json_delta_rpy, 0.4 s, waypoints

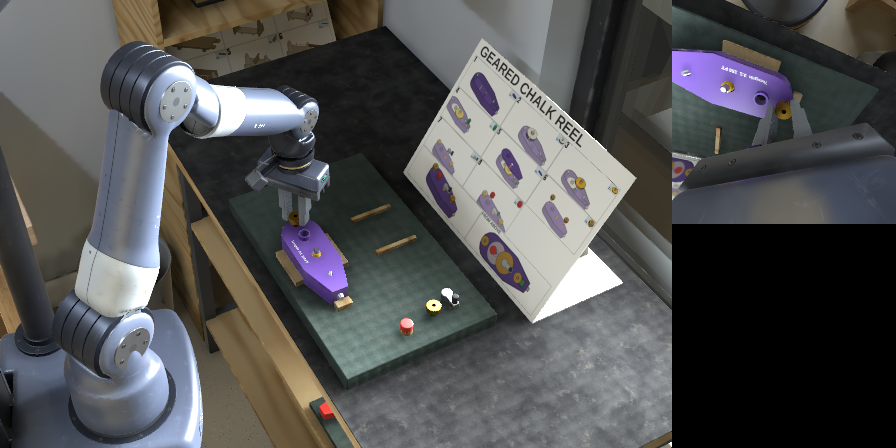R 381 270 88, 0 0 -100, -79 61 0, 22. Base. Camera 206 -934 1273, 14 69 -71, 98 -20 0

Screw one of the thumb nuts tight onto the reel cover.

{"arm": {"position": {"x": -0.1, "y": -0.3, "z": 0.6}, "rotation": {"roll": -0.1, "pitch": 0.1, "yaw": 40.8}, "grip": 0.33}, "base": {"forward": -0.2, "left": -0.3, "turn_left": 0.0}}
